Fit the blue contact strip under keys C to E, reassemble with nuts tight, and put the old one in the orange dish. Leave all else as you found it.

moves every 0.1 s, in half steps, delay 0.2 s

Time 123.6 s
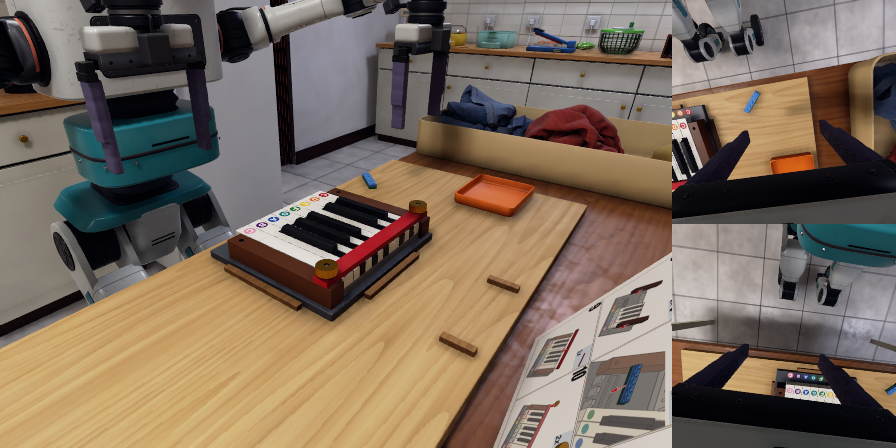C527 R434548398500600500564500576128e375491353 L537550462500600500564500577128e509493530

hold
B505500501
B517500502
B532500504
B545500506
B552500508
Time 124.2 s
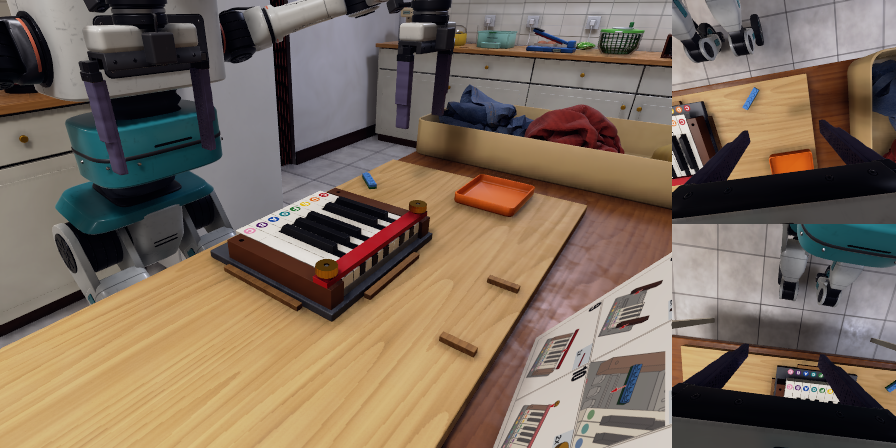C527 R438548396500600500564500577128e378491351 L541550459500600500564500577128e511493529

B553501508
B548501506
B537500505
B521500503
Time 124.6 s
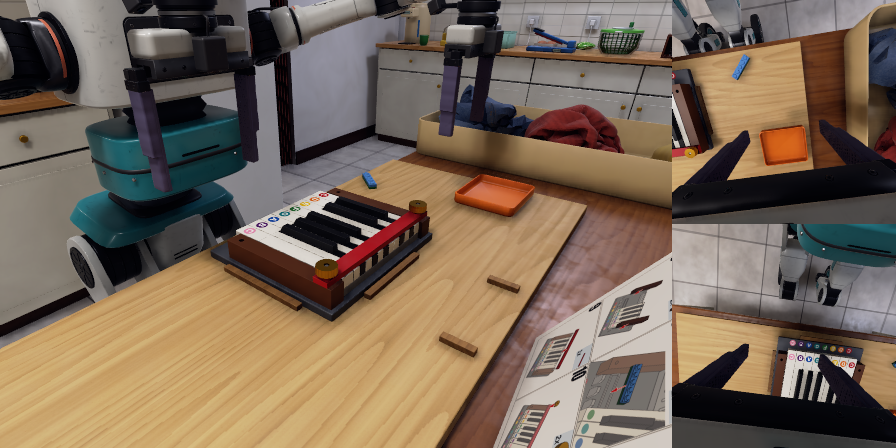C527 R460548381500600500562500578128e402491334 L561550447500600500562500579128e531493515

hold
hold
hold
hold
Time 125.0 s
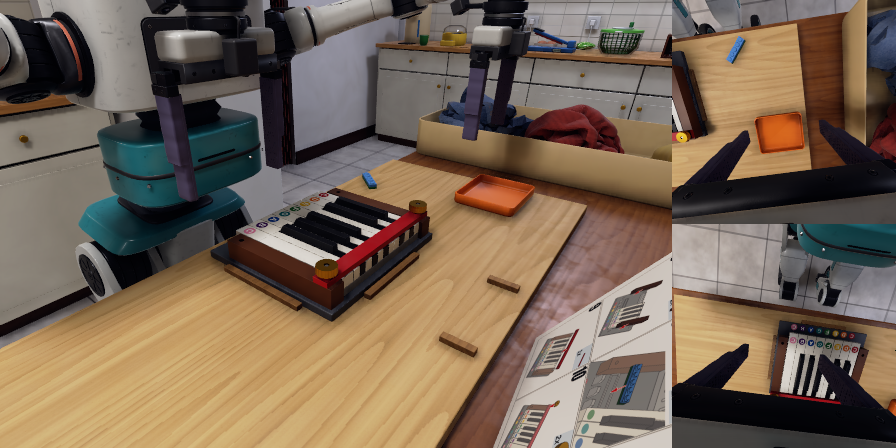C527 R464548378500600500562500579128e407491330 L566550444500600500561500579128e535493512

hold
hold
R510498491500522500460 L486496480500514500460
R521496482500550500460 L469494457500532500460
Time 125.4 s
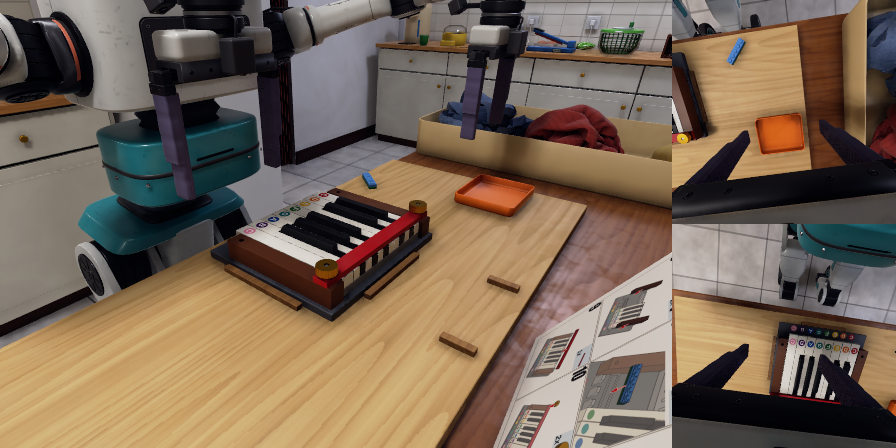C527 R464548378500600500562500579128e407491330 L565550445500600500561500579128e535493513

R533502472500576500460 L450500433500548500460
R543510464500596500500e511490506 L437508416500560500500
R546514461500604500460e513490507 L430516409500568500460
R546516461498604499460e514492507 L430518409500568500460
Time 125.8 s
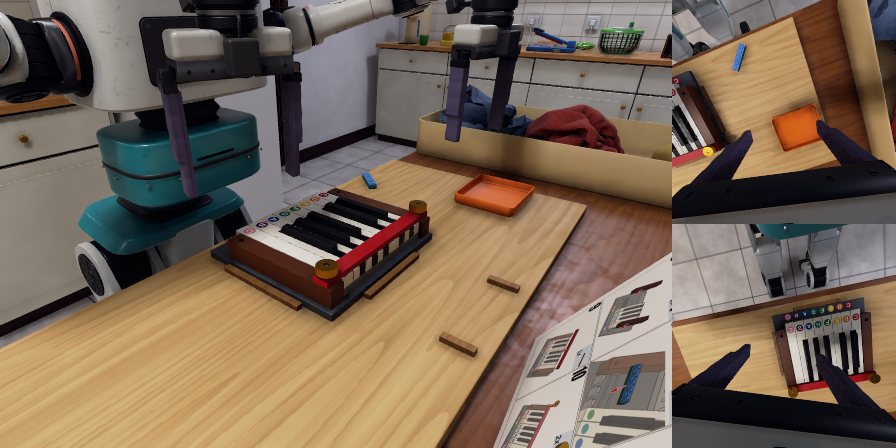C527 R471549372500600500594500535100e409490331 L555550431500600500585500553096e536492503

R548518462498604499460e518496509 L433522408500566500460
R546520461499606497460e519498507 L433524408499566502460e491504418
R546522461499606497460e521498507 L430528409497568501460e487506417
R546524461498606499465e524500509 L434530413498564499472e484512420
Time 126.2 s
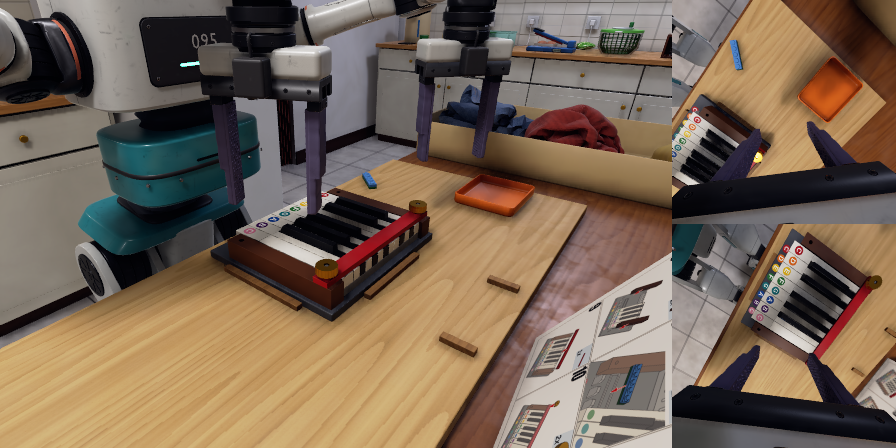C527 R481553363499600500590501456069e413488333 L540555410500600501600500504063e535492485

R547528464500606500500e528504510 L450530433498550499500e485516435
R545530463501602498500e526506509 L467526454497532501500e489514460
R533526472499578497500 L484514479497516501500
R521522482498550499500
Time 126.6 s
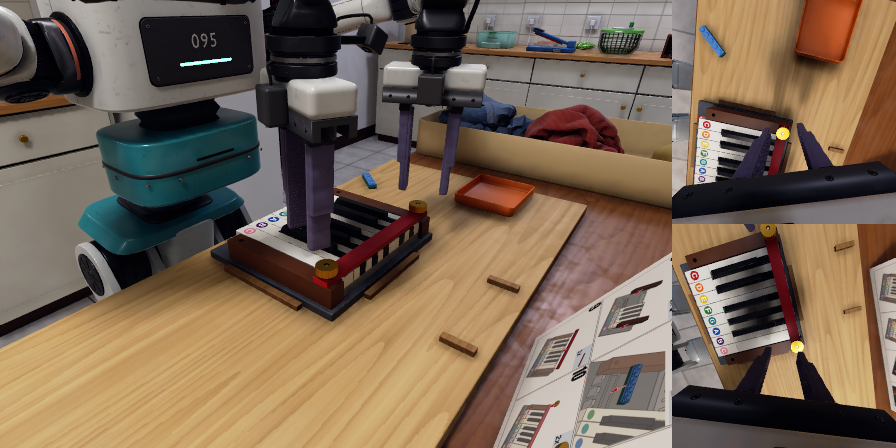C527 R490558356499600501539501408036e418489335 L529561396500600501595500467042e533494472

R512512491498526499500
hold
hold
hold
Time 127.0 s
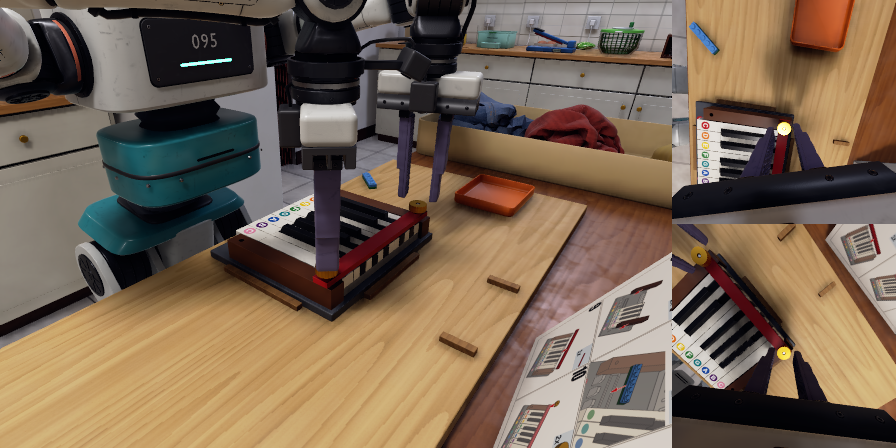C527 R495562352499600500506500400034e422490337 L528562395500600500593500463035e532495470

R500500500
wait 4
R499500502
hold
hold
hold
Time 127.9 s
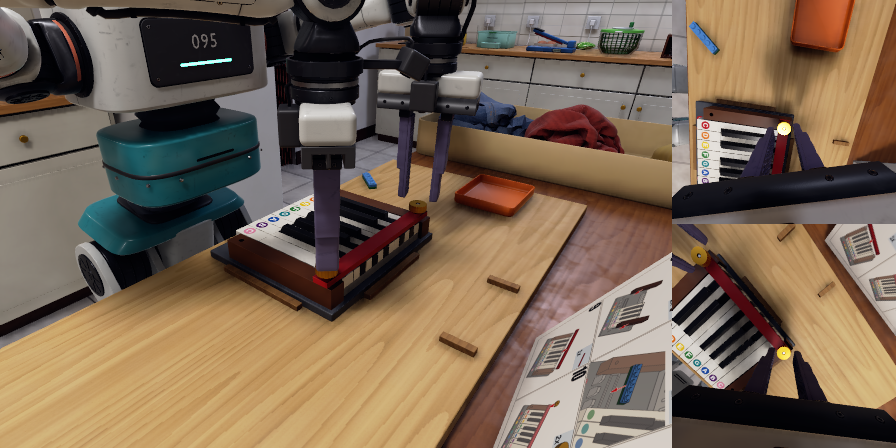C527 R494562353500600500506500400034e421490336 L528562395500600500593500463035e532495470

R498514499500498500500 L501516498
R498528499 L503530499503500499500
R500526500501498498500 L500528500
R500516500 L500518500
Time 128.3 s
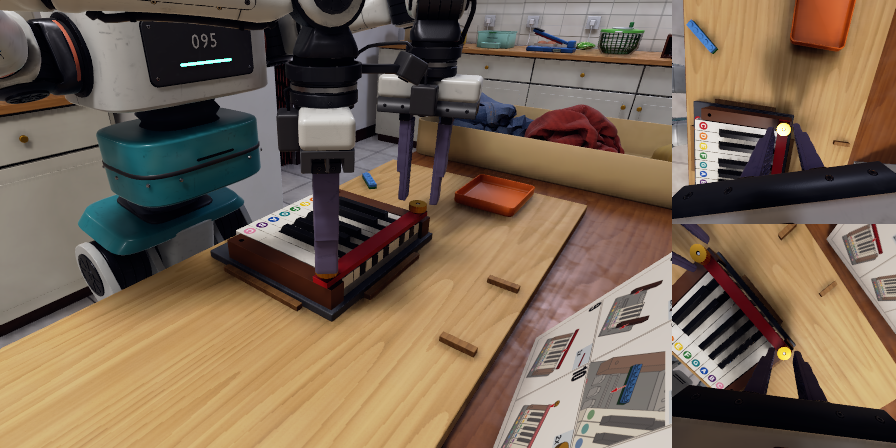C527 R494565353500600500507500400034e421492336 L528565394500600500593500464035e532497469

hold
hold
R502500501500500500466 L500500500500502500466
hold
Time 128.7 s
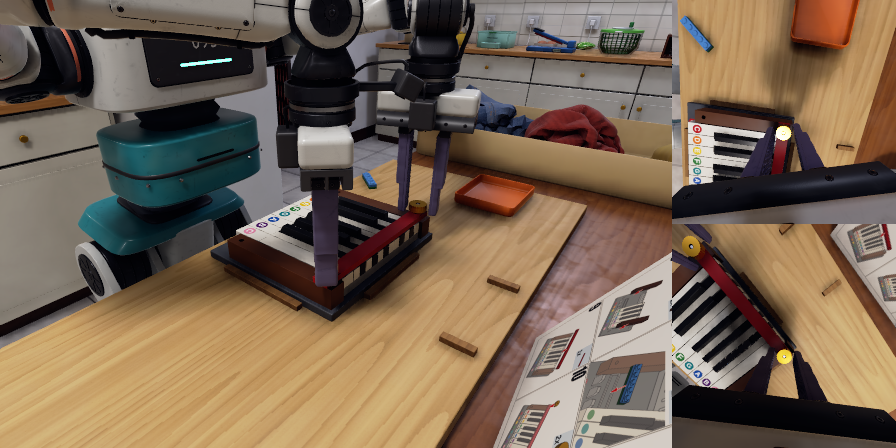C527 R494567353500600500508500400034e421493335 L528567394500600501593500464035e532498469

hold
hold
hold
hold
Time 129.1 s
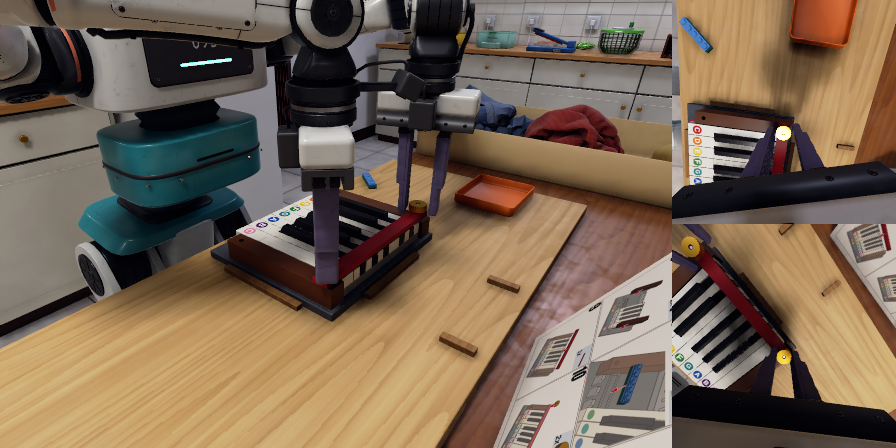C527 R494567353500600500508500400024e421493336 L528567394500600501593500463027e532498469

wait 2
R499500502500450500500 L500500500498450499500
R499500502500400500500 L500500500498400499500e499490502
R499500502500384500500 L500500500500384500500
R499500502500382500500 L500500500500382500500e496486499
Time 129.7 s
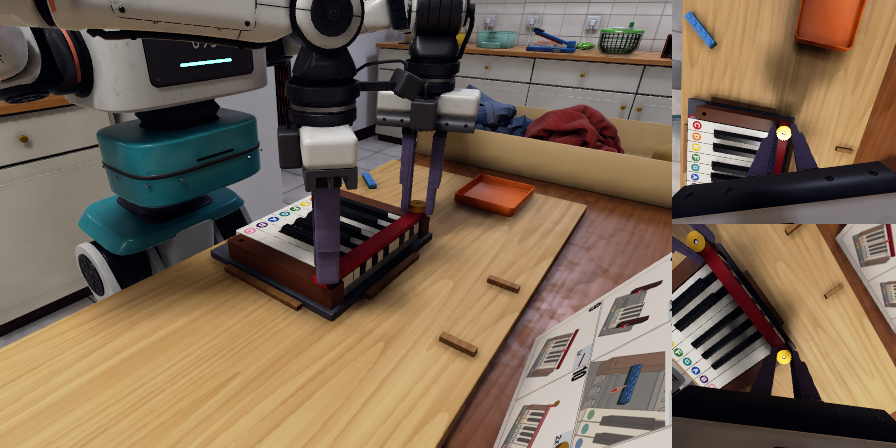C527 R494567353501600500523500403024e421493335 L528567394500600501597500477024e532498469

R499500502500382500500 L500500500500382500500
R499500502500382500500e503508499 L500500500500384500500e496486499
R499500502500382500500 L500500500500384500500
R499500502500382500500 L498500499500384500500e494484498
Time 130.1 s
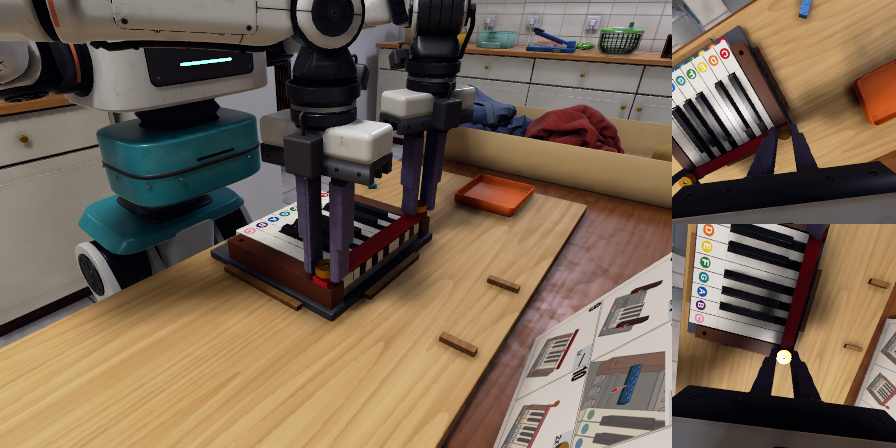C527 R494567353500600500594500466024e421497334 L528567395500600500571500570024e532494469

R497500501500382500500 L498500499500384500500
R497500501500382500500 L498500499500382500500e493484495
R497500501500382500500 L499500497500382500500
R497500501500390500510 L499500497500392500510
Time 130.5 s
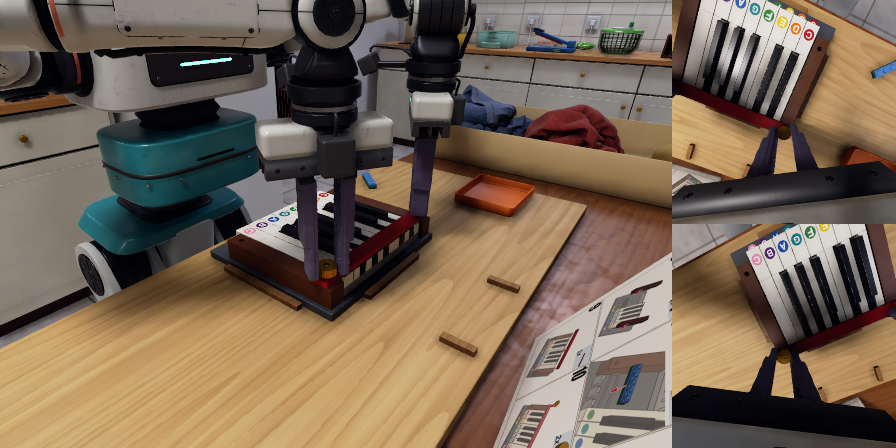C527 R494567353500600500585500552024e421499334 L528567395500600500490500599024e531491469

R497500501499432502508e502500501 L499500497500434500508e494488498
R497500501499476502500 L499500497500476500500
hold
hold
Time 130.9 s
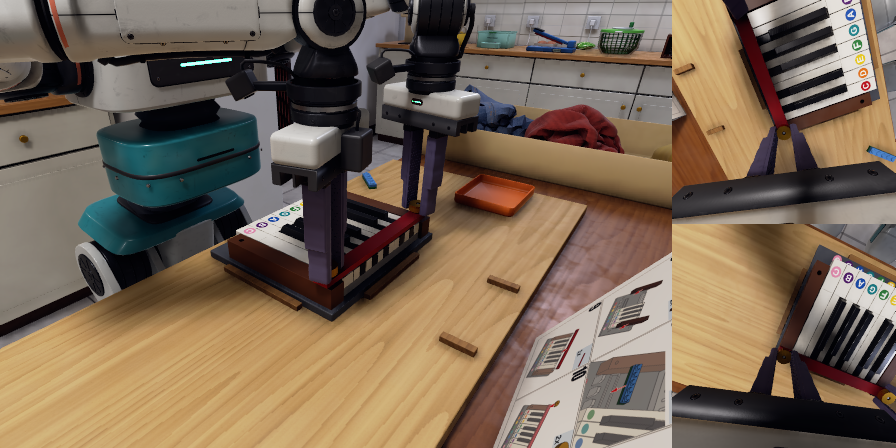C527 R494567353500600500539500592030e422500334 L528567395500600499434500575030e530489469

hold
hold
hold
R503496492 L493498502
R500492487 L489494507
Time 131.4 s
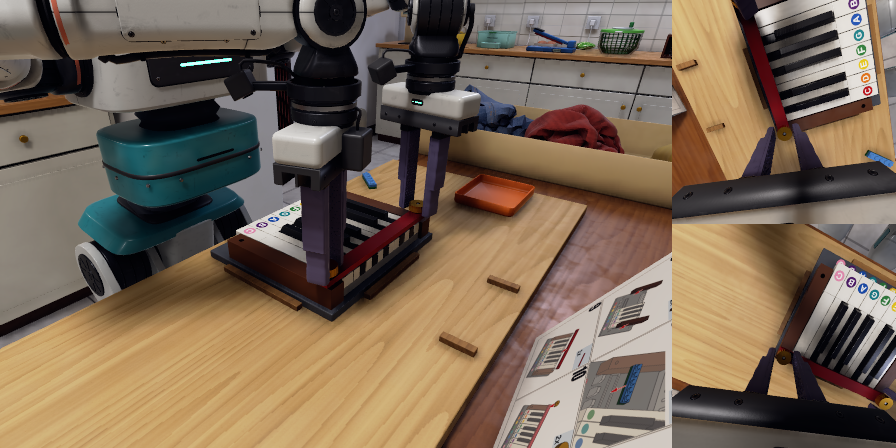C527 R494567353500600500537500593032e422500334 L528567394500600500432500574032e529489469

R483494500 L507494515
R464498511 L527498526
R458500498500500500500 L516498538
R466500477 L494500540
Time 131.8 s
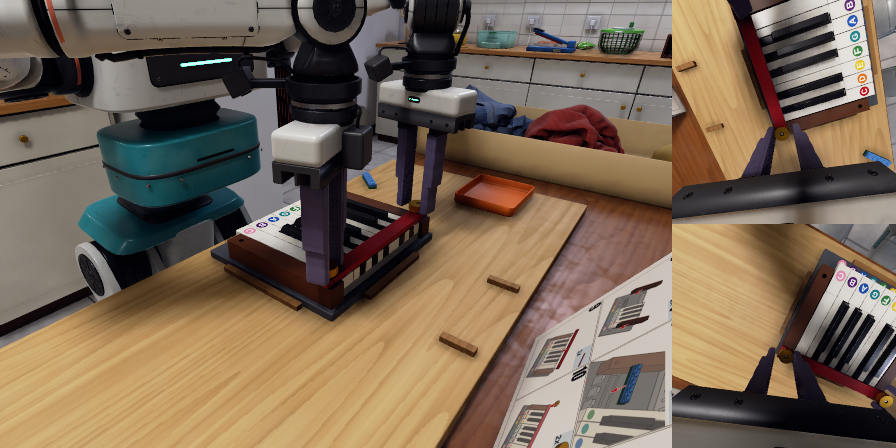C527 R492566353500600500537500593033e419500332 L529566396500600499432500574033e531488472

R478500460 L471500534
R495500456 L462500518
R516500472 L466500494e493490489
R536500483 L468500471e487492470
